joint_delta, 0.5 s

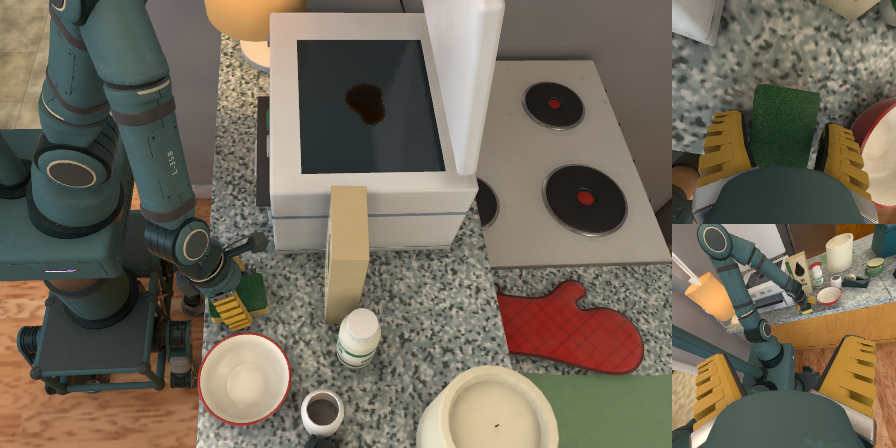R joints -25 -3 -16 99 44 95 102, 359 -87 436, -28 86 -43, 95 18 -27, 87. L joints 88 -2 51 146 -79 26 133, 279 430 26, 8 34 -94, 98 16 14, 71. Torso joints 190. Camera 636 525 893, -49 8 -87, 6 100 5

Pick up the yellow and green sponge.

L500509500500481504517462
